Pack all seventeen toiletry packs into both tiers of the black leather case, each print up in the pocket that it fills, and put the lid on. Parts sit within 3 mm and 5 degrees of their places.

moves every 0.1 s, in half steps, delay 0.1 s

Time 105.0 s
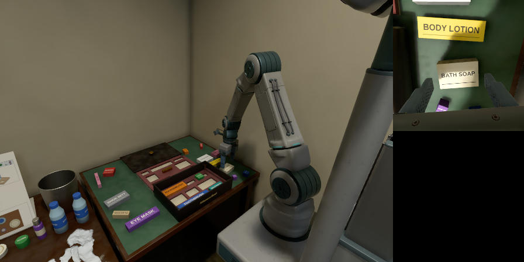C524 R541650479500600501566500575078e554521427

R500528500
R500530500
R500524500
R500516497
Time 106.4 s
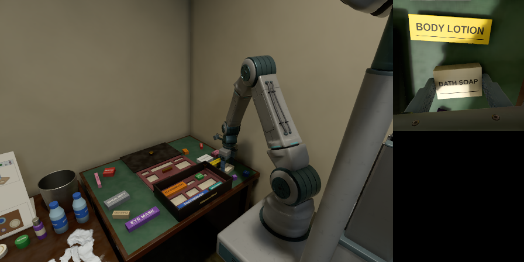C524 R541657479500600501566499575068e552525431

R497454497
R492428491
R480418480498502499500
R460432461498504499500
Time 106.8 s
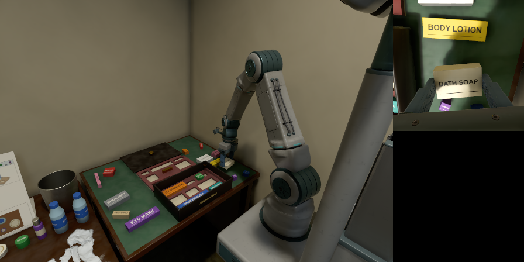C524 R539643477500600501566500575068e555518421

R444460445500504500500
R432484432500504500500
R427496426500506500500
R424500423499506502500
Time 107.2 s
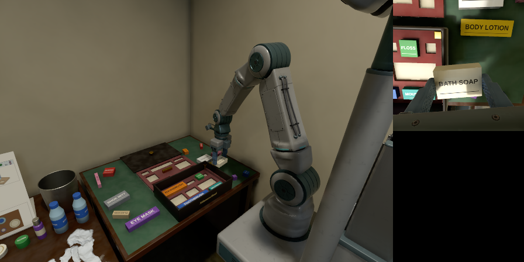C524 R525638463500600501569499572068e552514410

R422500425499506502500
R422500424
R421500423500504500500
R422502425500506500500
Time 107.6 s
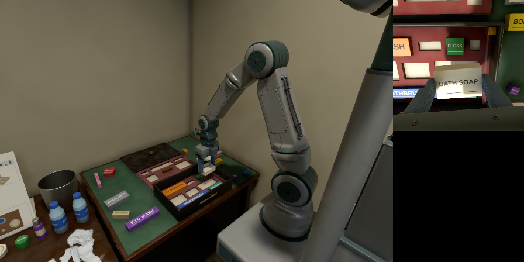C524 R508638446500600501572500570068e548513403

R422504425500506500500e465504470
R422510425499506502500e462508471
R424514426499506502500e458512475
R428526430
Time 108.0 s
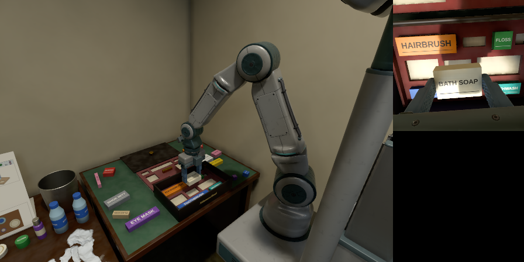C524 R491640429500600501575500566068e539515396

R435536435500504500500
R456542456
R480540480
R494524495
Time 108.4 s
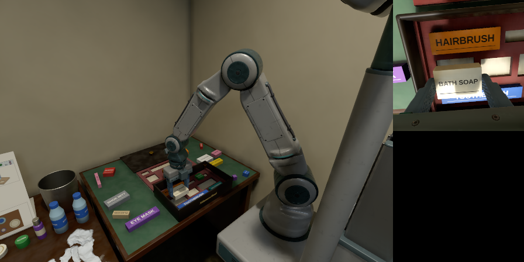C524 R482649419500600501576500565068e529520395

R498508499
hold
hold
R502512501
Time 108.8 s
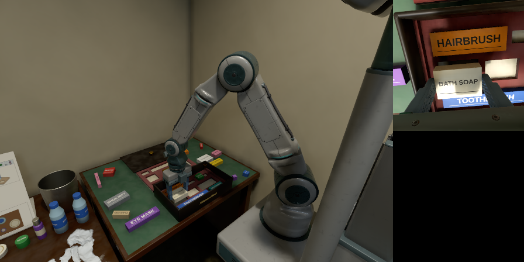C524 R481650419500600500576500565068e528520395

R500524500
R499524502
R499518502
R500514500499500502500
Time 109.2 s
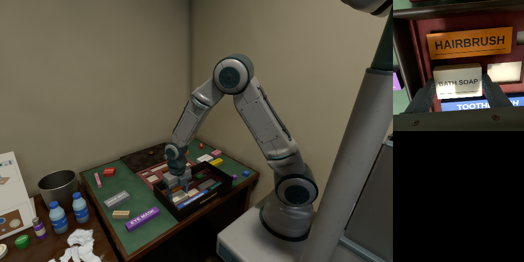C524 R481654419500600500576500565068e525523396

R500512500
hold
R501502498
hold
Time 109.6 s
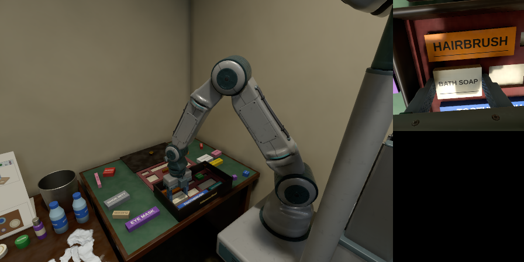C524 R481656419499600500576501565068e524523397

hold
R500502500500500500510
R500502500500500500507
hold
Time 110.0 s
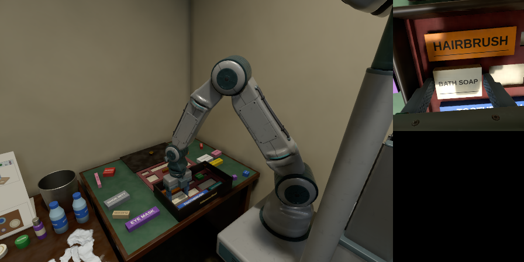C524 R481656419499600500576500565078e524523397

hold
R500488500
R500470500
R497448500
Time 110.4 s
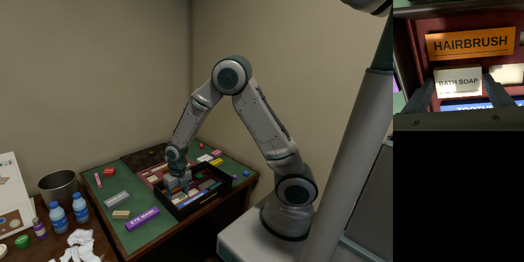C524 R481653419499600500576501565075e526522396

R492430501
R472432500500498500500
R444454498
R420480499500496500510
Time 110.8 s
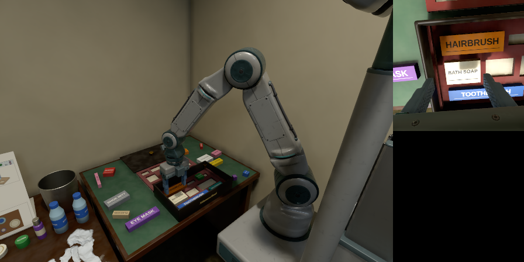C524 R475640419499600500575501566075e531518393

R406494500500494500500
R401498500500494500519
R398500498500494500500
R399502496500494500510
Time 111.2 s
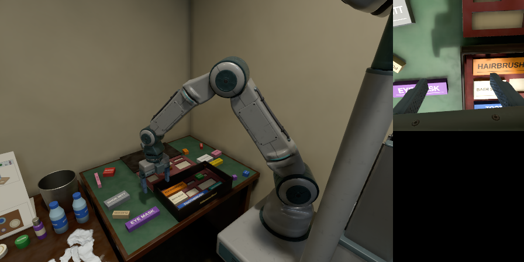C524 R454639418500600500573500569096e519526394

R400502497500494500500
R400506497500494500500
R400510497499494502500
R402518499500494503500
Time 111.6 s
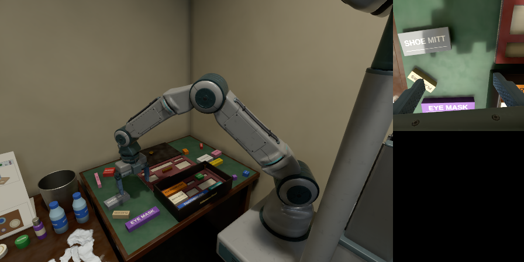C524 R432640417500600499569500572105e506539395

R409530500502496501500
R432540498500496500500
R463542500
R487530503
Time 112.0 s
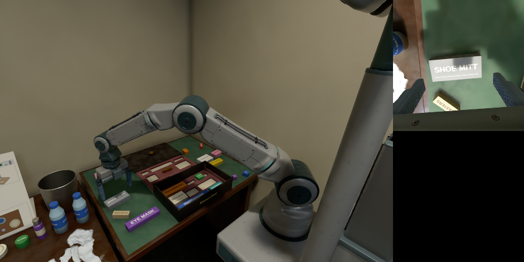C524 R417648417500600499567500574105e495554397

R497514500
hold
hold
hold
R500514500
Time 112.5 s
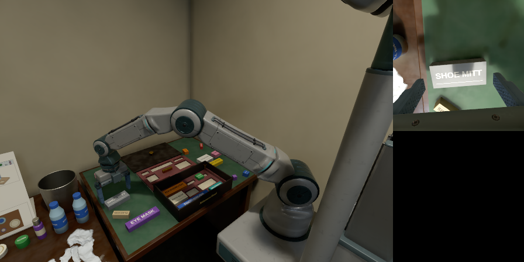C524 R417650417500600499567501574105e495556397

R500526500502500501500
R502530501
R502526501
R500518500
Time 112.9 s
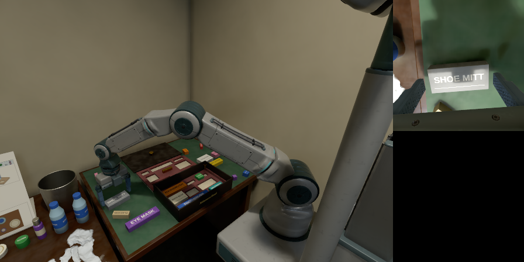C524 R417655417499600500567500574105e494558397

R500510500
hold
hold
R500500500500500500482
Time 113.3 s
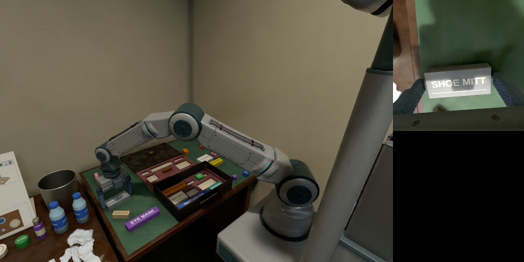C524 R417657417499600500567500574105e493559397

hold
hold
hold
hold
R500500500500500500493
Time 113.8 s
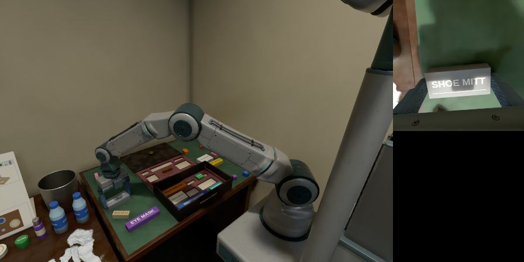C524 R417657417499600500567500574094e493559397

R500500500500500500504
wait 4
R503478500
R509456502
R531436510
R556430518500502500500
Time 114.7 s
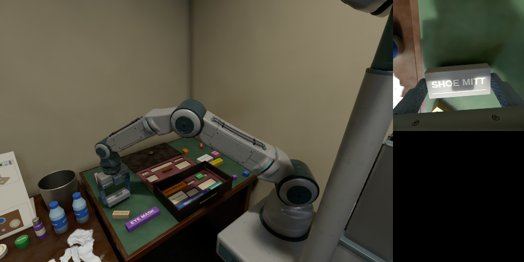C524 R420649418499600500567500574094e497552397

R577436523500504500500
R592454527498504499500
R598470530498504499500
R602478531498504499500
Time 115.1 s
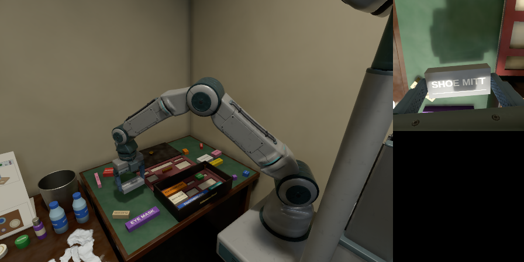C524 R438638424499600500569501572094e510535398

R605484531
R605490530501504498500
R605496530501506498500
R605498530
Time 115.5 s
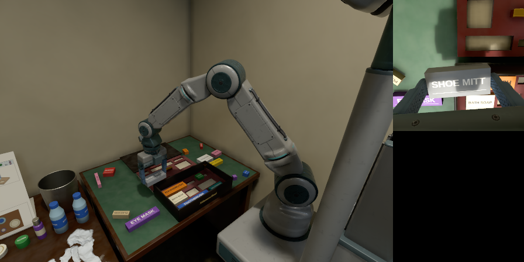C524 R461636431499600500572500570094e524524399

R606500532498504499500
R605502531498504499500
R603506529500504500500
R602508531501504498500
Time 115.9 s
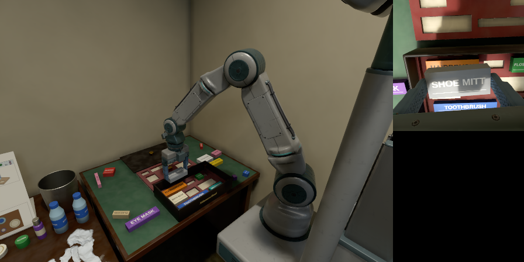C524 R484637438499600500574501568094e536517401

R604512532501504498500
R602518531500504500500
R596530528498504499500
R586540525
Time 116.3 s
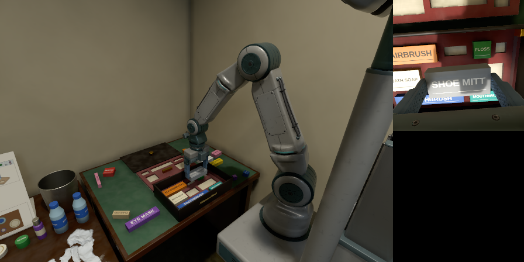C524 R506641445499600500576501566094e545515404

R557546516501502498500
R528542507e480514520
R509526502
hold
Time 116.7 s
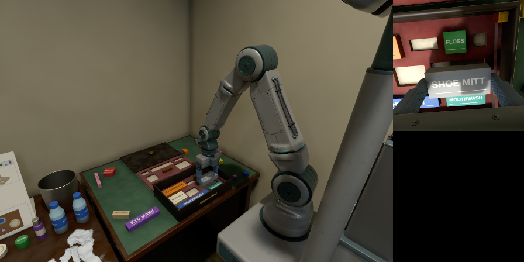C524 R513650447500600501576500565094e543517409

hold
hold
R499512502
R499524502499500502500
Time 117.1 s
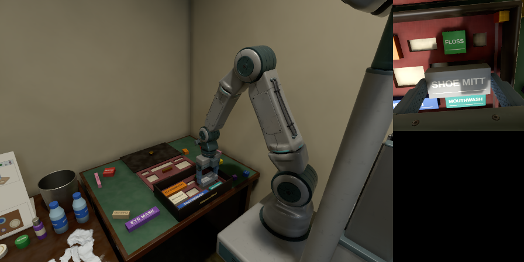C524 R514651447500600501576500565094e542517409

R499524502
R500518500
R498514499
R500512500
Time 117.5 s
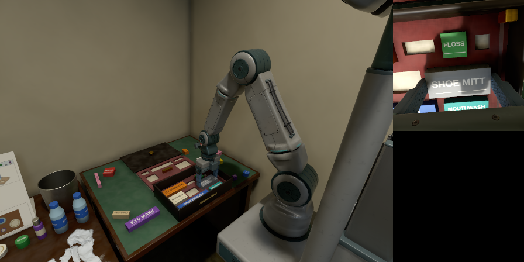C524 R513655447499600500576500565094e540519412

hold
hold
R500502500
hold
R500502500500500500510
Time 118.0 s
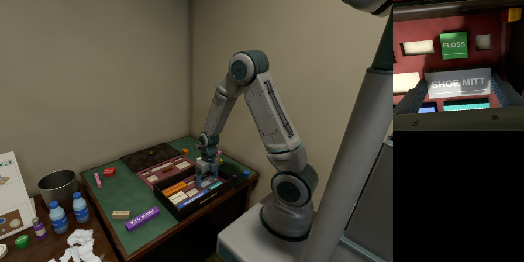C524 R513656447499600500576500565094e539520413

R500502500500500500507
hold
hold
R500494500
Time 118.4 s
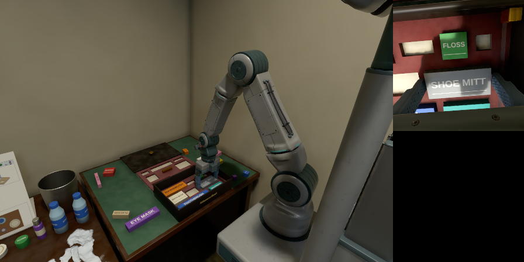C524 R513656447499600501576500565101e539520413

R500476500
R503452500
R510430503500504500500
R526420509498508499500
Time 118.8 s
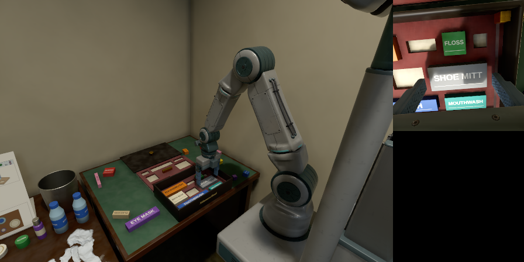C524 R514647447499600501577500564101e545515407

R556438521498516499500
R585466532500526500460
R601490538500530500460
R604506538500530500460
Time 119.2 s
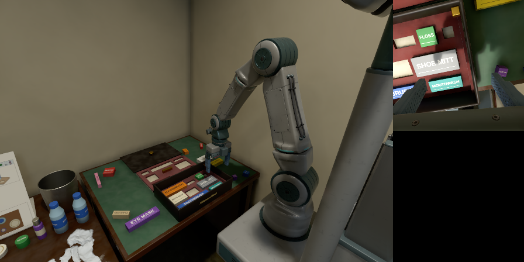C524 R531638454499600500586500550070e556511403

R597528534500528500460
R582548530501524498500
R550554518500514497500
R520550507500506500500
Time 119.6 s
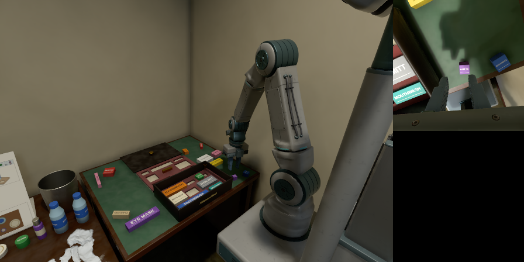C524 R548646460500600500594500535030e557514413

R506530502
hold
hold
hold
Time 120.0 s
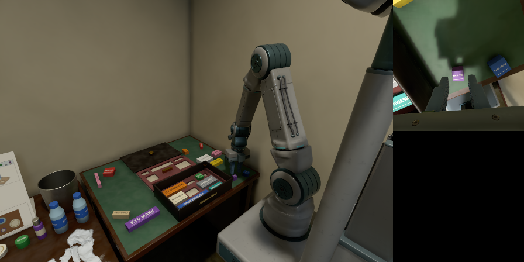C524 R549650460499600501594500534030e556515416

hold
hold
R500514500
R500528500
R500530500
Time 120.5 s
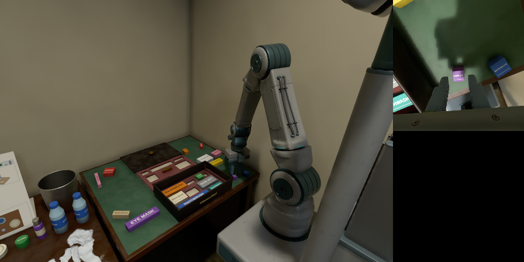C524 R549651460499600501594500534030e556516417

R500524500
R500516500
R500510500
R500504500
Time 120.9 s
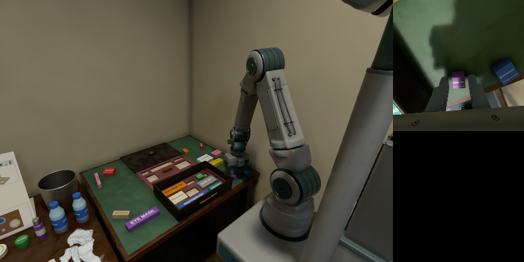C524 R548657460499600501594500534030e554519423

hold
hold
R500500500500500500482
hold
hold
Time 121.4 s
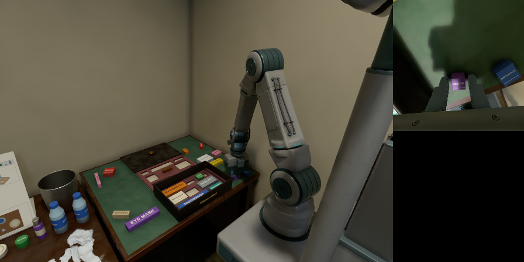C524 R548657460499600501594500534019e554519423

hold
R500500500500500500492
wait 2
R500478500
R497452500
R480426502500494500500
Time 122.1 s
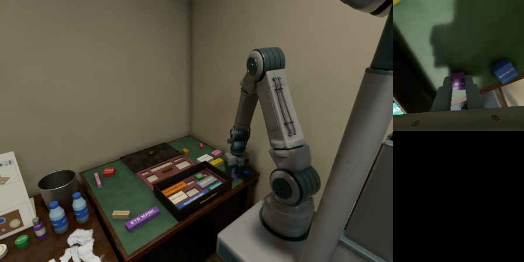C524 R548652460499600501594501534019e555516418

R459414505498488499500
R433428509500482497500
R409452512500474500500
R392478514500470500500
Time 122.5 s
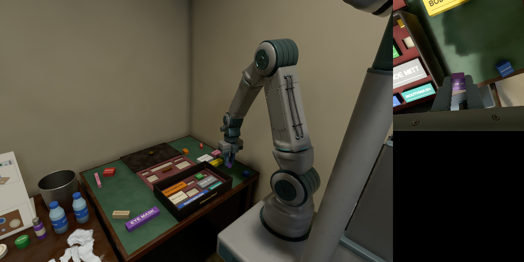C524 R537638461500600501590500544019e556512408

R390500512500470500500
R404530511500474500500
R427554509500478503500
R459560505500488503500
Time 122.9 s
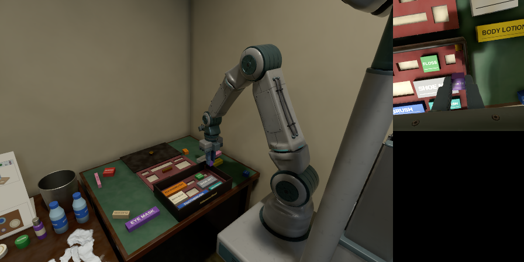C524 R514643464500600500577500563019e544518414

R486552501
R498530499
R500510500
hold
